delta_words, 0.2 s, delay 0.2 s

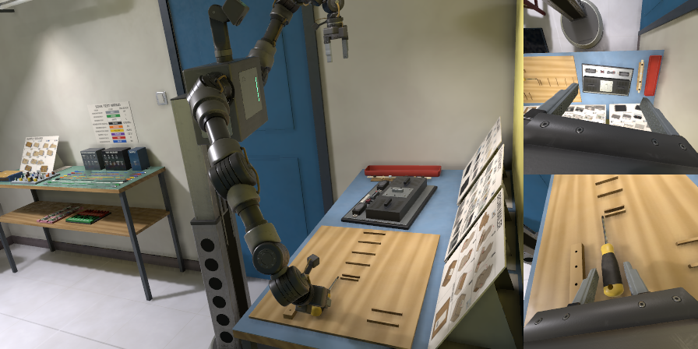R 54 697 1015, 34 68 65, 88 0 -47, 46. L 299 111 1812, 0 100 0, 67 0 74, 110. Base. Camera 738, -4 30 95, 99 15 0

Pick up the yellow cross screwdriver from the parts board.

R left 1 down 15 away 1 tipaway 0 close 1 L right 0 B500500500
